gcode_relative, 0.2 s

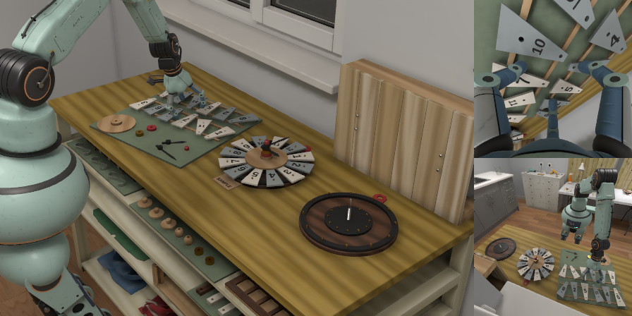R 587 225 50, 33 8 -94, 92 21 34, 90, tips 0 -53 147, 46 26 147, -46 26 147. Base. Camera -423 -1383 974, 52 68 -51, 80 -61 0

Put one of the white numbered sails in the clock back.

G91 G1 X-0.1 Y-0.5 Z-6.2 A0.0 B0.0 C0.0 S90.6
